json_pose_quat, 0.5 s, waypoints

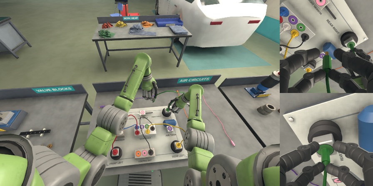R 535 -236 114, 5 38 -92, -99 12 0, 19, tips 19 -17 147, 18 18 147, -18 6 143, -18 -11 147. L 511 -63 292, -17 -26 -95, 83 -56 0, 19, tips 18 18 147, 18 -17 146, -18 -8 146, -18 11 147. Base. Camera 111 1 831, 63 2 -78, 3 -100 0
{"right": {"position": [0.535, -0.236, 0.114], "rotation": [0.146, -0.649, 0.736, 0.130], "gripper": 0.019, "thumb": [0.019, -0.017, 0.147], "index": [0.018, 0.018, 0.147], "middle": [-0.018, 0.006, 0.143], "ring": [-0.018, -0.011, 0.147]}, "left": {"position": [0.511, -0.063, 0.292], "rotation": [0.075, 0.871, 0.465, -0.136], "gripper": 0.019, "thumb": [0.018, 0.018, 0.147], "index": [0.018, -0.017, 0.146], "middle": [-0.018, -0.008, 0.146], "ring": [-0.018, 0.011, 0.147]}, "base": [0.000, 0.000, 0.000]}

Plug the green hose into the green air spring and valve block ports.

{"right": {"position": [0.537, -0.237, 0.114], "rotation": [0.146, -0.649, 0.735, 0.130], "middle": [-0.018, 0.024, 0.147], "ring": [-0.018, -0.020, 0.146]}, "left": {"rotation": [0.076, 0.871, 0.465, -0.136], "thumb": [0.018, 0.018, 0.146], "middle": [-0.018, 0.014, 0.133], "ring": [-0.018, -0.007, 0.138]}}
